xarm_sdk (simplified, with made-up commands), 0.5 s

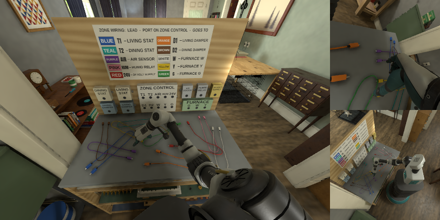R 495 -164 913, 32 0 -95, -1 100 0, 67, tips 18 -8 124, 15 104 124, 7 44 74, -10 40 66, -21 39 60. Base. Head -33 39. Camera 69 -51 1513, 64 -42 -64, -55 -84 0
arm.set_servo_cartesian([495.2, -163.8, 912.9, 180.0, 18.8, -179.5])
arm.set_gripper_position(595)
arm.move_thumb(17.6, -8.3, 123.9)
arm.move_index(14.6, 104.2, 124.1)
arm.move_middle(6.6, 43.8, 74.4)
arm.move_ring(-9.8, 39.9, 66.2)
arm.move_little(-21.1, 39.0, 59.8)
base.move(0.0, 0.0, 0.0)
head.move(-33.2, 39.1)

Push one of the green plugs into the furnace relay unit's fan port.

arm.set_servo_cartesian([483.4, -173.3, 914.7, 180.2, 17.3, -178.1])
arm.set_gripper_position(434)
arm.move_thumb(14.8, 5.1, 124.0)
arm.move_index(15.2, 91.8, 125.1)
arm.move_middle(6.6, 43.8, 74.5)
arm.move_ring(-9.8, 39.8, 66.2)
arm.move_little(-20.9, 39.0, 59.8)
